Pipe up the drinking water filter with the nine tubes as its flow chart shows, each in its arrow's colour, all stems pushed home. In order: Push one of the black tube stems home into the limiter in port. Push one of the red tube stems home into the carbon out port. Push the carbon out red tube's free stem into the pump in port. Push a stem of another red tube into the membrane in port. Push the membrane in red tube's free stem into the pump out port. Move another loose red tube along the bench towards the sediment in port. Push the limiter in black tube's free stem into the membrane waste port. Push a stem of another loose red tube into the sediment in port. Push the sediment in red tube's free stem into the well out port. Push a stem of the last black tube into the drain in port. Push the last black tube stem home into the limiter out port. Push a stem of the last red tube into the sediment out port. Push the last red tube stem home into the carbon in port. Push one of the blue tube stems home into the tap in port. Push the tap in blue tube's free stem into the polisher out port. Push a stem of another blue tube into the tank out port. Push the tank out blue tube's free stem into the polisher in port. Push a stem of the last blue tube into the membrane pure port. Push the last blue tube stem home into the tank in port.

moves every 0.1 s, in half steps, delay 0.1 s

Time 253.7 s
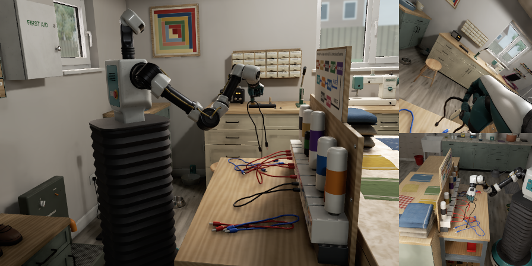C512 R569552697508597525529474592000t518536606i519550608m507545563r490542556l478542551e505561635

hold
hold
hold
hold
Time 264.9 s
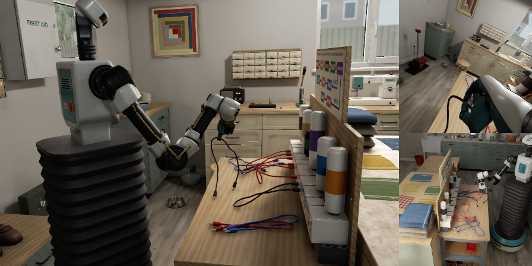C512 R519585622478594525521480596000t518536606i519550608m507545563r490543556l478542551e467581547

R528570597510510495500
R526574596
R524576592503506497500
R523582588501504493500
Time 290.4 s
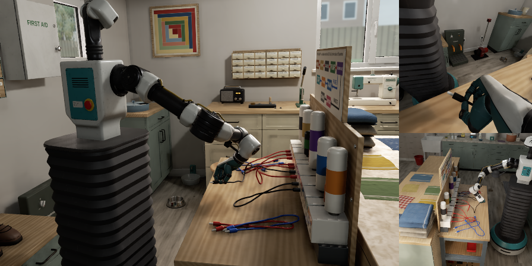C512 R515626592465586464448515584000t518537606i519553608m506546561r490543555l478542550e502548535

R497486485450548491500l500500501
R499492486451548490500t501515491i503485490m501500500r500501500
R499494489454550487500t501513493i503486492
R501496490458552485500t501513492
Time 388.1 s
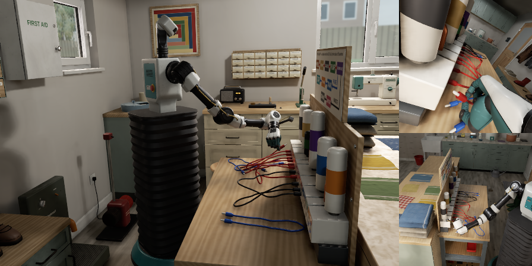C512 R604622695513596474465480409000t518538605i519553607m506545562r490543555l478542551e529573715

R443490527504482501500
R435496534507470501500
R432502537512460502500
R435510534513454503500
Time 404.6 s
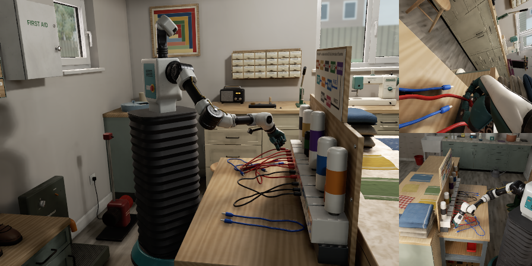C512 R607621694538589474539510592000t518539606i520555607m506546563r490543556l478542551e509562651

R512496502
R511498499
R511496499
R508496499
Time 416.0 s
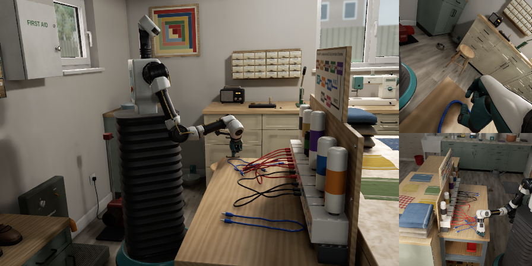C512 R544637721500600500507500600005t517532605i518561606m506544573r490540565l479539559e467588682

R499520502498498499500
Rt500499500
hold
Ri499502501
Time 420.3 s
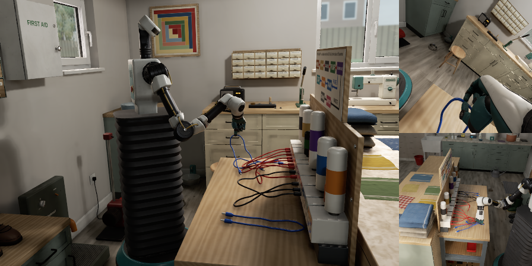C512 R548600713500600500518500598000t517537606i519551608m507545563r490543556l478541551e475582668

R516392469
R516394469502502501500
R516394469
R517398470
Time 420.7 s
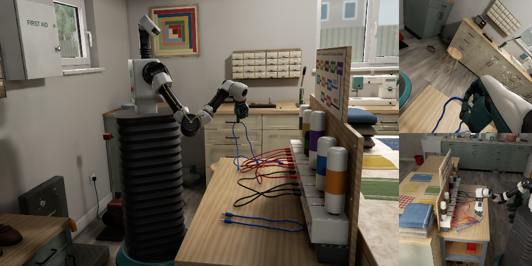C512 R551580707500600500519500598000t517537606i519551608m507545563r490543556l478541551e484573657

R515410473
R512420476500502500500
R510434482
R507446485
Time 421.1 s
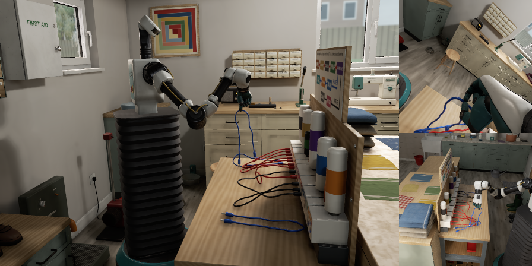C512 R554564701500600500520500598000t517537606i519551608m507545563r490543556l478541551e492561650

R505464491
hold
R500492500
hold
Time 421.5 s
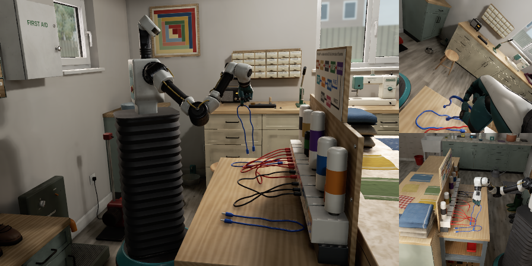C512 R555558700500600500520500598000t517537606i519551608m507545563r490543556l478541551e495557648

hold
hold
hold
hold
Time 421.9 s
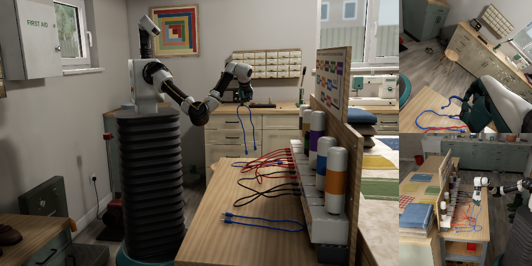C512 R555558699500600500520500598000t517537606i519551608m507545563r490543556l478541551e495557648

hold
hold
hold
hold
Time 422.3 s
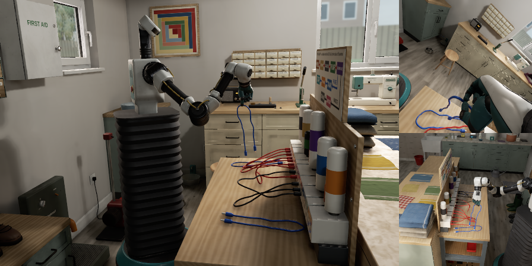C512 R555558699500600500520500598000t517537606i519551608m507545563r490543556l478541551e495557648

hold
hold
hold
hold
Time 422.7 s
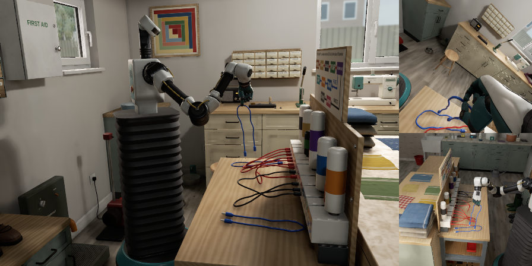C512 R555558699500600500520500598000t517537606i519551608m507545563r490543556l478541551e495557648

hold
hold
hold
hold
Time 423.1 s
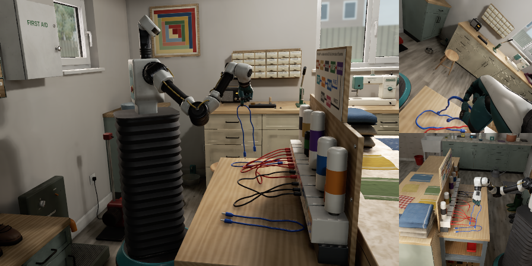C512 R555558699500600500520500598000t517537606i519551608m507545563r490543556l478541551e495557648

hold
hold
hold
hold
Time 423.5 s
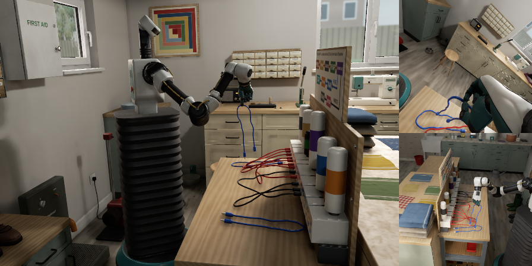C512 R555558699500600500520500598000t517537606i519551608m507545563r490543556l478541551e495557648

hold
hold
hold
hold
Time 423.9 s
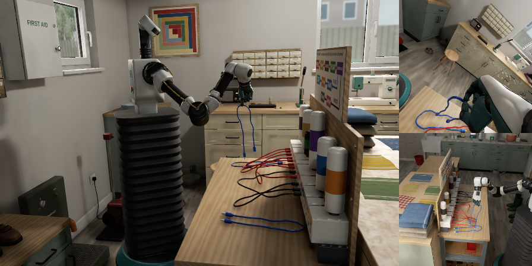C512 R555558699500600500520500598000t517537606i519551608m507545563r490543556l478541551e495557648

hold
hold
R498480496498498499500
R502462486498496496500
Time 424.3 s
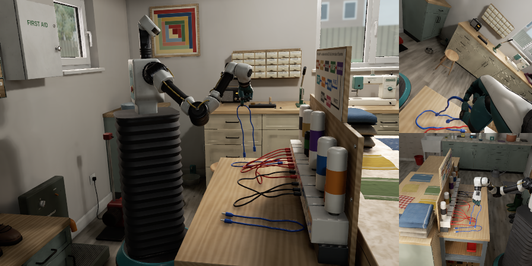C512 R555558699500600500520500598000t517537606i519551608m507545563r490543556l478541551e495557648

R506442468498494493500
R512430452498492490500
R516424432498490487500
R522426419499490486500
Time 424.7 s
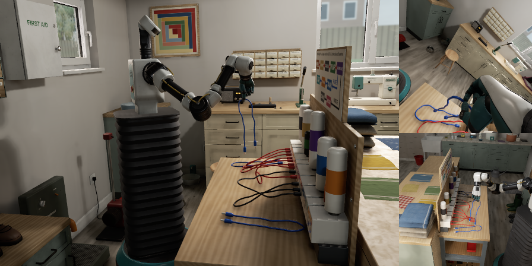C512 R557548692505600499516500599000t517537606i519551608m507545563r490543556l478541551e497550644

R525434409499490486500
R526440404497490485500
R526450401497490485500
R528456403497490485500
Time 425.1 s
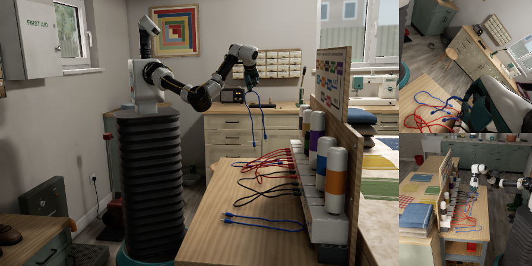C512 R563536674515599499509500600000t517537606i519551608m507545563r490543556l478541551e497537635

R524464413499492486500
R521470423498492487500
R515478439499494489500
R510484454499494492500
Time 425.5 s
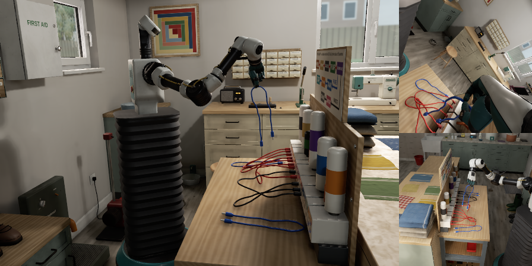C512 R568530658523597499503500600000t517537606i519551608m507545563r490543556l478541551e496530632

R506490474
hold
R499496502
hold
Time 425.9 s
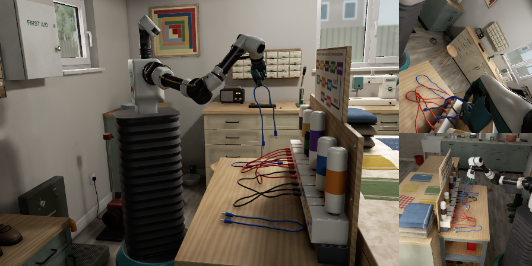C512 R570529653526597500501500600000t517537606i519551608m507545563r490543556l478541551e497528632

hold
hold
hold
R496496502
hold
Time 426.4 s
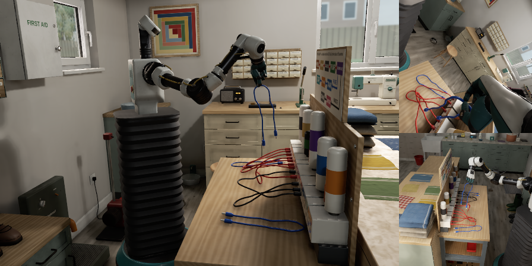C512 R570528653526597500501500600000t517537606i519551608m507545563r490543556l478541551e497528632

hold
hold
hold
R496496502 B499498500
B498496500
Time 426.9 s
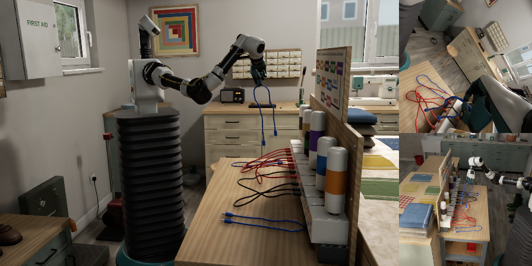C512 R570528653526597500501500600000t517537606i519551608m507545563r490543556l478541551e497528632

B496493500
B495491500
B494489500
B494487500
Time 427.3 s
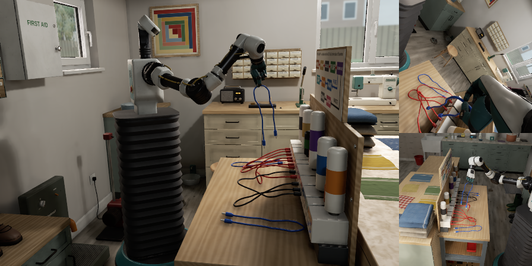C512 R569528649526597500501500600000t517537606i519551608m507545563r490543556l478541551e496528628

B493485500
B491483500
B490481500
B489479500
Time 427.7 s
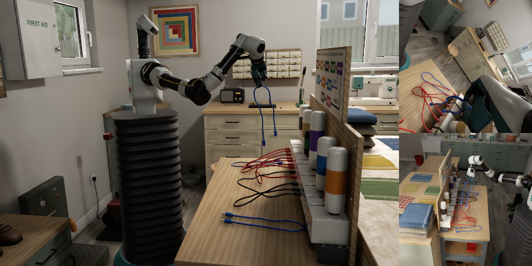C512 R568529643526597500501500600000t517537606i519551608m507545563r490543556l478541551e495528622

B488476500
B487474500
B486473500
B486471500
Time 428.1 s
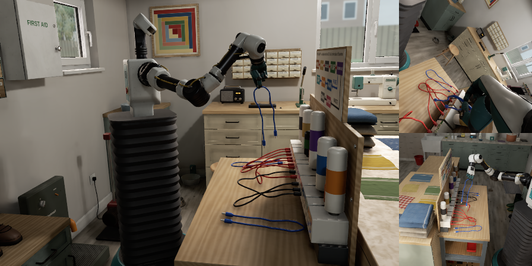C512 R566528631526597500501500600000t517537606i519551608m507545563r490543556l478541551e494528611

B485470500
B484468500
B483467500
B483466500
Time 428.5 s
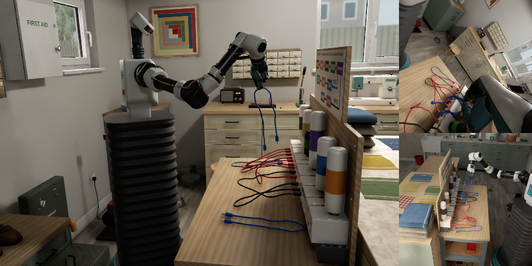C512 R564528618526597500501500600000t517537606i519551608m507545563r490543556l478541551e492528598

B482464499
B481464500
R497496503 B480462500
B480462500
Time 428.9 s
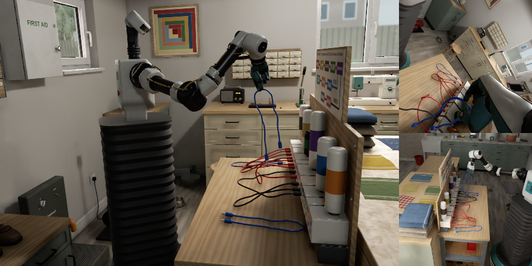C512 R562529601526597500501500600000t517537606i519551608m507545563r490543556l478541551e489528582

B480460500
B480460500
B479458500
B479458500
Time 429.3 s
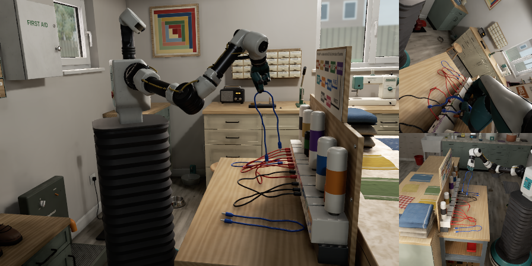C512 R559528583526597500502500600000t517537606i519551608m507545563r490543556l478541551e487528564

B479459500
B479459500
B479458500
B479459500
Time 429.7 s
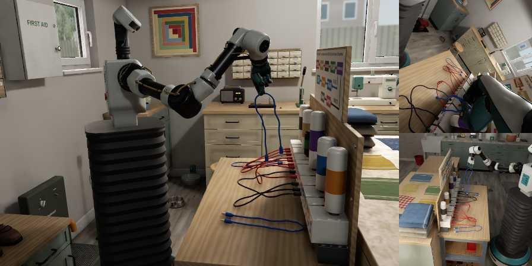C512 R556528564526597500501500600000t517537606i519551608m507545563r490543556l478541551e484528545

B479459499
B479459500
B479458500
B479459500
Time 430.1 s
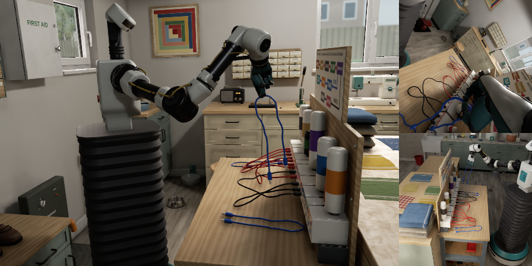C512 R554528545526597500502500600000t517537606i519551608m507545563r490543556l478541551e481528526

B480460500
B480462500
B481462500
B481462500
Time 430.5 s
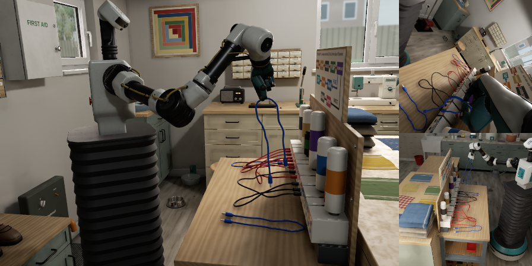C512 R551528526526597500502500600000t517537606i519551608m507545563r490543556l478541551e478528507

B482464500
B482466500
B483467500
B484468500
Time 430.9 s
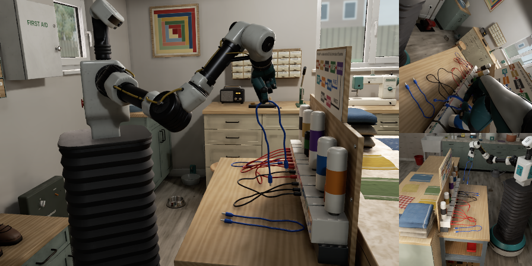C512 R549529510526597500502500600000t517537606i519551608m507545563r490543556l478541551e476528491

B484469500
B485471500
B486472500
B487475499
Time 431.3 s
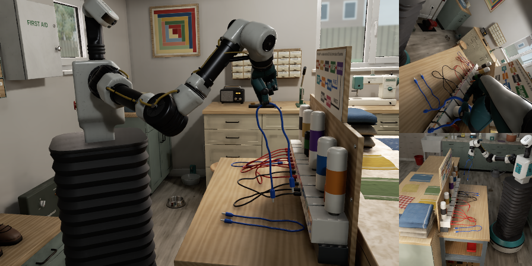C512 R546528496526597500502500600000t517537606i519551608m507545563r490543556l478541551e474528476

B488476500
B489478500
B490480500
B491482500
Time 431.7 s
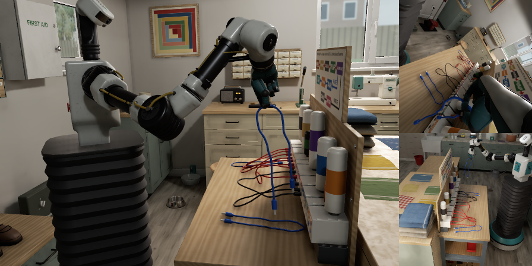C512 R545528485526597500502500600000t517537606i519551608m507545563r490543556l478541551e472528465

B492485500
B493486500
B494489500
B495490500
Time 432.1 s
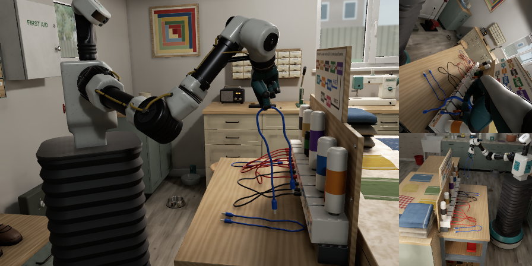C512 R544528478526597500502500600000t517537606i519551608m507545563r490543556l478541551e471528458

B496493500
B498495500
hold
hold
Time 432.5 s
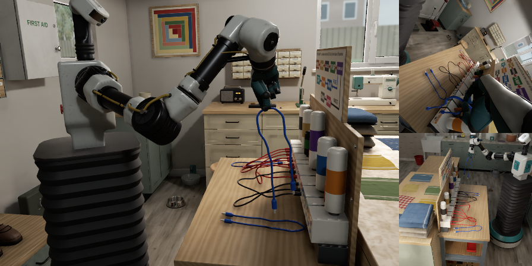C512 R543528475526597500502500600000t517537606i519551608m507545563r490543556l478541551e470528454

hold
hold
hold
hold
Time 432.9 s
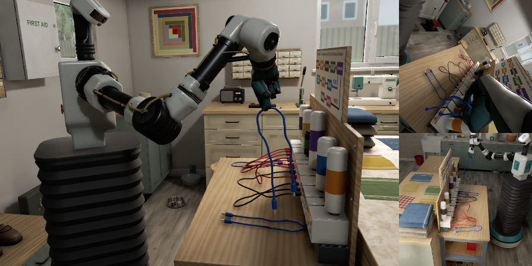C512 R544528476526597500502500600000t517537606i519551608m507545563r490543556l478541551e471528454

hold
hold
hold
hold
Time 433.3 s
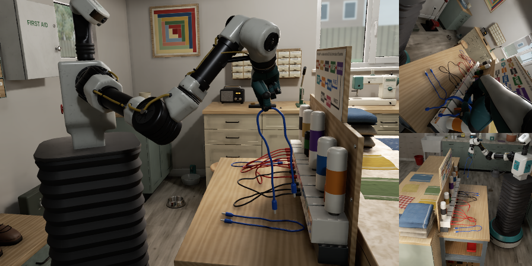C512 R544528475526597500502500600000t517537606i519551608m507545563r490543556l478541551e471528454

hold
hold
hold
hold
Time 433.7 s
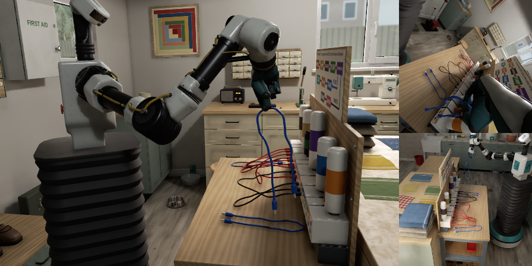C512 R544528475526597500502500600000t517537606i519551608m507545563r490543556l478541551e471528454

hold
hold
hold
hold
